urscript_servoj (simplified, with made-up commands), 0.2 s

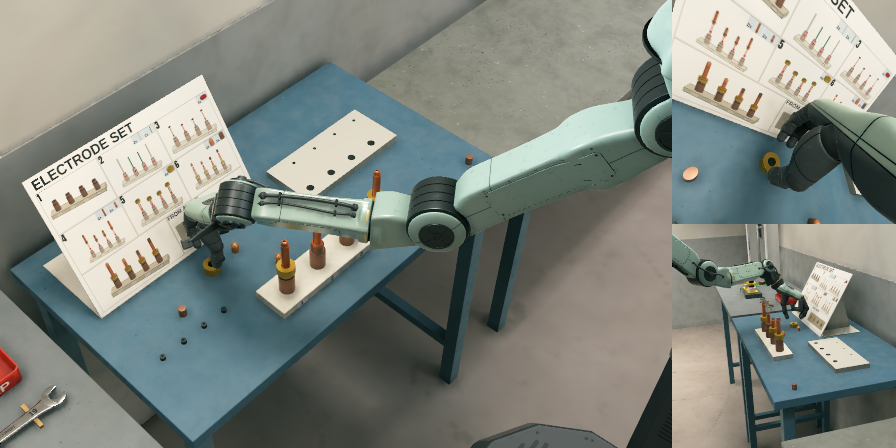R joints -29 42 48 -29 -67 55, 762 293 58, 0 0 -100, 94 -33 0, 46, tips 20 24 149, 31 88 150, 8 89 150, -14 48 80. Torso joints 734. Base. Camera -164 1037 1402, 43 -52 -74, -77 -63 0
servoj([-0.5127, 0.7372, 0.8397, -0.5142, -1.1692, 0.9584])
rq_move(153)
set_thumb([0.020, 0.024, 0.149])
set_index([0.031, 0.088, 0.150])
set_middle([0.008, 0.089, 0.150])
set_ring([-0.014, 0.048, 0.080])
set_torso([0.734])
set_base([0.000, 0.000, 0.0000])

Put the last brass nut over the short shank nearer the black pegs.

servoj([-0.5136, 0.7442, 0.7801, -0.5264, -1.1243, 0.9881])
rq_move(176)
set_thumb([0.020, 0.029, 0.149])
set_index([0.031, 0.083, 0.150])
set_middle([0.008, 0.084, 0.150])
set_base([0.000, 0.000, -0.0001])
